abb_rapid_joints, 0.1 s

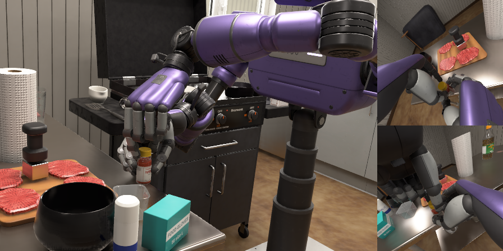R joints 32 12 -45 119 -12 -81 108, 790 2 3, 52 63 -58, 77 -64 0, 35, tips 27 51 217, 41 112 219, 11 111 219, -18 75 98, -39 73 89. L joints 109 12 -104 96 66 -86 102, 795 9 63, 0 3 -100, -96 -28 -1, 25, tips 27 -46 217, 27 -118 220, 11 -76 124, -17 -71 110, -38 -69 102. Torso joints 404. Camera 1423 966 462, -61 -74 -27, -79 61 8
T_ROB_R: MoveAbsJ [31.8,11.8,-45.1,119.3,-12.2,-81.4,108.0], vmax, fine, tool0;
T_ROB_R: g_MoveTo 34.5;
T_ROB_R: Set_thumb [27.2,50.5,217.4];
T_ROB_R: Set_index [41.2,111.7,219.0];
T_ROB_R: Set_middle [10.7,110.8,219.0];
T_ROB_R: Set_ring [-17.8,75.0,97.9];
T_ROB_R: Set_little [-38.8,73.4,89.1];
T_ROB_L: MoveAbsJ [109.3,12.2,-104.0,96.4,66.2,-86.0,102.4], vmax, fine, tool0;
T_ROB_L: g_MoveTo 24.5;
T_ROB_L: Set_thumb [26.7,-46.2,217.4];
T_ROB_L: Set_index [26.8,-118.3,219.6];
T_ROB_L: Set_middle [11.1,-75.6,123.8];
T_ROB_L: Set_ring [-17.1,-71.5,109.9];
T_ROB_L: Set_little [-37.8,-68.8,102.4];
Set_torso [403.9];

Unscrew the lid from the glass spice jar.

T_ROB_R: MoveAbsJ [31.7,11.8,-45.1,119.1,-12.3,-81.2,108.1], vmax, fine, tool0;
T_ROB_R: g_MoveTo 20.0;
T_ROB_R: Set_thumb [29.8,75.2,211.0];
T_ROB_R: Set_index [39.7,100.3,216.2];
T_ROB_R: Set_middle [10.9,99.5,214.7];
T_ROB_R: Set_ring [-17.4,75.0,97.6];
T_ROB_R: Set_little [-37.6,72.5,89.3];
T_ROB_L: MoveAbsJ [108.5,19.4,-103.2,101.2,63.9,-72.4,84.1], vmax, fine, tool0;
T_ROB_L: g_MoveTo 25.0;
T_ROB_L: Set_thumb [25.8,-45.4,217.4];
T_ROB_L: Set_index [26.6,-117.5,219.4];
T_ROB_L: Set_middle [11.1,-75.6,127.8];
T_ROB_L: Set_ring [-17.0,-71.5,113.9];
T_ROB_L: Set_little [-36.8,-68.8,104.4];
Set_torso [405.6];
